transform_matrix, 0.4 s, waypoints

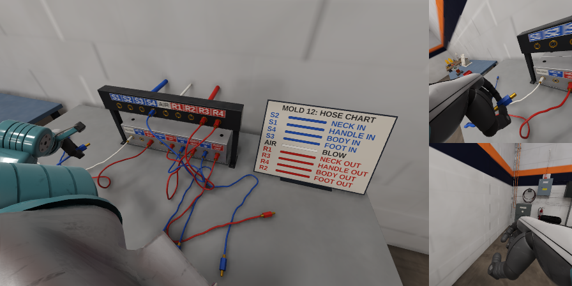R 394 -476 1065, 68 22 -70, 52 -81 25, 17, tips 17 24 106, 17 69 108, 6 43 74. L 119 656 1036, 28 11 -95, 3 -99 -10, 4, tips 18 -33 106, 18 -59 108, 6 -45 63. Base. Head 42 42. Camera 105 56 1449, 55 50 -67, 67 -74 0
right matrix: 0.519 0.522 0.677 0.394 0.538 -0.815 0.216 -0.476 0.665 0.252 -0.703 1.065; gripper: 0.017; thumb: 0.017 0.024 0.106; index: 0.017 0.069 0.108; middle: 0.006 0.043 0.074
left matrix: 0.959 0.034 0.283 0.119 0.004 -0.994 0.106 0.656 0.285 -0.100 -0.953 1.036; gripper: 0.004; thumb: 0.018 -0.033 0.106; index: 0.018 -0.059 0.108; middle: 0.006 -0.045 0.063
base: 0.000 0.000 0.000
head: 0.735 0.734

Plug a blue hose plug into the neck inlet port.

right thumb: 0.016 0.025 0.107; index: 0.017 0.070 0.108
left matrix: 0.932 0.308 0.190 0.118 0.270 -0.942 0.199 0.646 0.240 -0.134 -0.961 1.009; gripper: 0.000; thumb: 0.018 -0.042 0.102; index: 0.021 -0.048 0.101; middle: 0.006 -0.045 0.062
